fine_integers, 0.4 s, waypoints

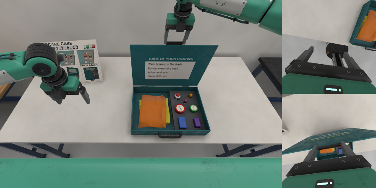R 710 -166 410, 7 0 -100, -4 -100 0, 80. L 416 271 335, 0 0 -100, 1 -100 0, 105. Base. Head 0 54. Camera 128 -1 787, 58 0 -82, 0 -100 0
71036,-16619,41004,31374,-559,1104,7998,41609,27121,33504,-31398,-94,-30,10462,0,0,0,-16,9507

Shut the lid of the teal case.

61286,-16116,39820,31419,-353,-727,7375,41722,27166,33464,-31406,-92,-22,10462,-2,7,1,-20,9508
